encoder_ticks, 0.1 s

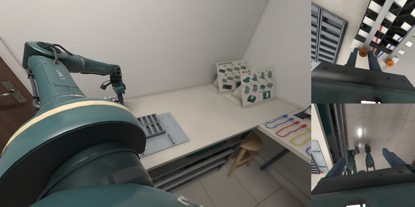R joints 114 37 -90 107 -68 98 -108, 398 -123 313, 0 0 -100, 0 -100 0, 110. L joints 30 112 -62 80 -64 66 145, 235 687 136, 0 0 -100, 5 100 0, 31. Torso joints 395. Base. Head 54 36. Camera 81 71 538, 48 65 -59, 81 -59 0
3340,2469,1023,3270,1278,3158,818,110,2387,3317,1347,2953,1318,2797,3700,31,395,0,0,2048,2662,2458

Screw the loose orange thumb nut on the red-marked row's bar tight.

3340,2469,1023,3270,1278,3158,818,110,2387,3315,1347,2951,1318,2798,3696,31,395,0,0,2048,2660,2458
